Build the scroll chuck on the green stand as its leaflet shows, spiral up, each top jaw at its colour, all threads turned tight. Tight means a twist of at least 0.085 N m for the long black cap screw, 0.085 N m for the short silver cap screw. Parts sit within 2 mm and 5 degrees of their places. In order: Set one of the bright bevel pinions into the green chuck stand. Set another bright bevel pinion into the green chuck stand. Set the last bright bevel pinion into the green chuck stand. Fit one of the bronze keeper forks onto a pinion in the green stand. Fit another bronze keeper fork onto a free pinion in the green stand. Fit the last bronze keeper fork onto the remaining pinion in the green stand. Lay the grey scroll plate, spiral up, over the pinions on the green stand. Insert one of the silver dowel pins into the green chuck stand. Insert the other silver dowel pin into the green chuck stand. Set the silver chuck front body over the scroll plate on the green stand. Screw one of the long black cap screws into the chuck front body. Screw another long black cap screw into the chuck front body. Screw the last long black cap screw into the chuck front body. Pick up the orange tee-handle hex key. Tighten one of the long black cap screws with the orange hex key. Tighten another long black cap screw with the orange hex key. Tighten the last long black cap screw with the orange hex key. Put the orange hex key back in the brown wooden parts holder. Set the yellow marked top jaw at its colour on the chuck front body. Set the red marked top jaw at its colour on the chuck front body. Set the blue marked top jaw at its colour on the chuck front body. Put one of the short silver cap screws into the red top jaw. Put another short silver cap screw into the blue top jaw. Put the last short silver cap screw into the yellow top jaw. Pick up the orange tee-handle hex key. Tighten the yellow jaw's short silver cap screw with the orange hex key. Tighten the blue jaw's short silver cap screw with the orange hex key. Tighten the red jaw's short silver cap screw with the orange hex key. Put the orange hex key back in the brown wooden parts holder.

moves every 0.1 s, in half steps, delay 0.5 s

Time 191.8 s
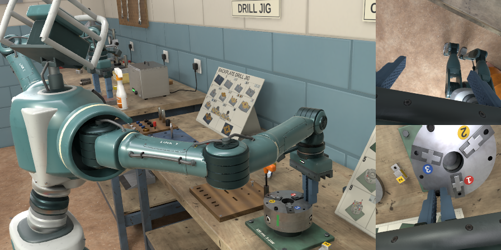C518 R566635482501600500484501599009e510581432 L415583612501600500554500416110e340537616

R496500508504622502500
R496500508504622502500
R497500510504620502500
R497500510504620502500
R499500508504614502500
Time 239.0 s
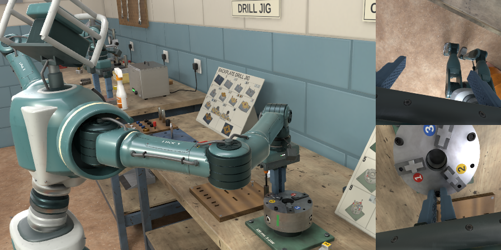C518 R549636499500600500402500481009e511582435 L415583613501600500554500416110e340536616

R494500499502626503500
R494500499502624503500
R496500501501624504500e502498503
R494500502500626503500
R494500502501626502500
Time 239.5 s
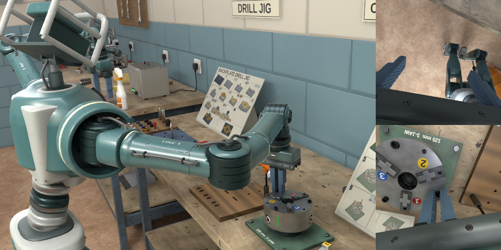C518 R549636499501600500440501580009e511582435 L415583613501600500554500416110e340536616

R494500502501624502500
R494500502502624503500
R494500502502624503500e501498502
R494500502502626503500
R495500503501626502500
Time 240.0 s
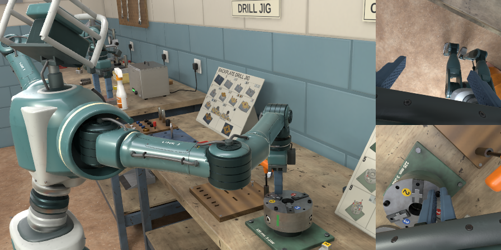C518 R549636499501600500547500588009e511583435 L415583613501600500554500416110e340536616

R495500503501598502500
R497500502501550502500
hold
hold
R497500502501500502510
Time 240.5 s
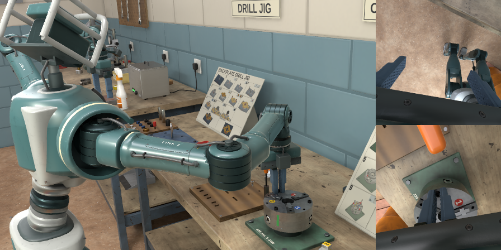C518 R549636499501600499600499497009e511583435 L415583613501600500554500416110e340536616

R497500502501500502506
hold
R500500500500498500500
R500500500500490500500
R500500500500450500500
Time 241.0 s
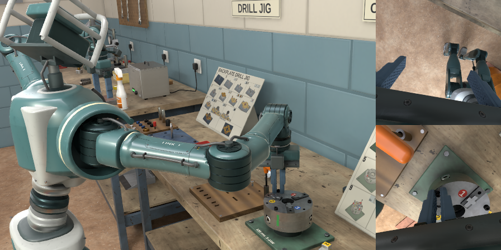C518 R549636499500600500597500474014e511583435 L415583613501600500554500416110e340536616

R500500500500404500500
R500500500499380498500e501496502
R500500500499376498500
R500500500499374498500
R500500500500374500500
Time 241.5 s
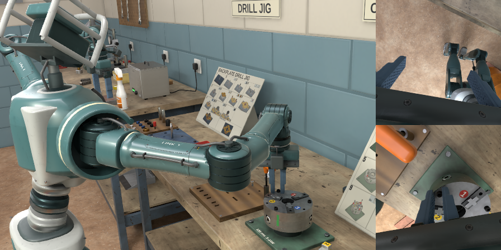C518 R549636499500600500599500488015e511583435 L415583613501600500554500416110e340536616

R500500500500374500500
R500500500499374498500e501496502
R500500500499374498500
R500500500499374498500
R500500500500374500500
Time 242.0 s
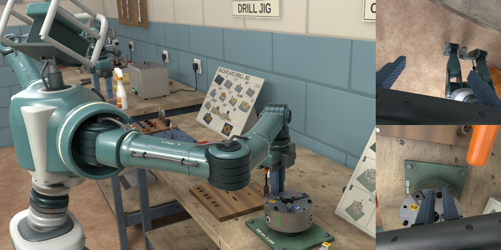C518 R549636499500600500556500583015e511583435 L415583613501600500554500416110e340536616

R500500500500376500500
R500500500500376500500e500492497
R500500500499374498500
R500500500499374498500
R500500500499374498500
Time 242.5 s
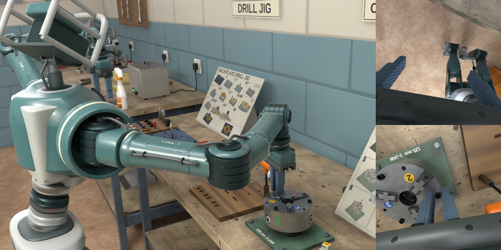C518 R549636499500600500450500586015e511583435 L415583613501600500554500416110e340536616

R500502500500374500500
R500500500498376501500
R500500500497376500500
R500500500499374498500e500494500
R500500500500374500500
